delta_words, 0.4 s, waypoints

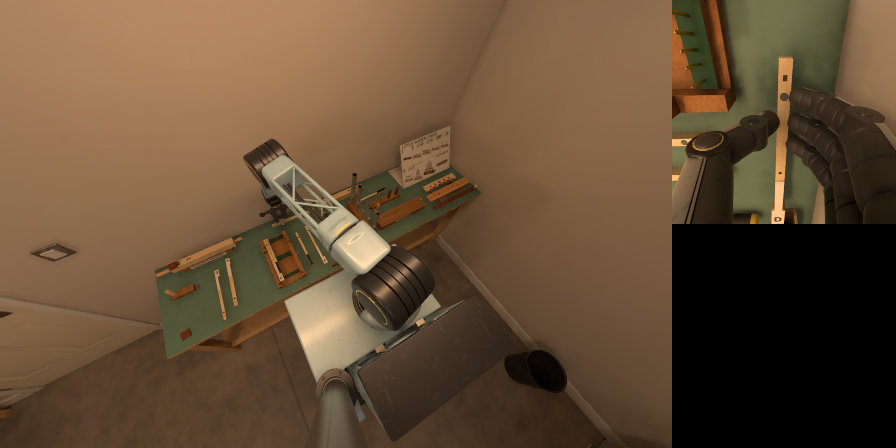R -333 1176 723, -2 100 4, -43 -5 90, 7, tips 0 -17 176, 30 13 178, 0 13 178, -30 14 178. Base. Camera 1228, 0 86 51, 100 0 0

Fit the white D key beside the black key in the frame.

R left 7 up 49 near 39 tipnear 1 cw 26 tipright 1 close 7t500519491i500491496m500491496r500490496 B500500500
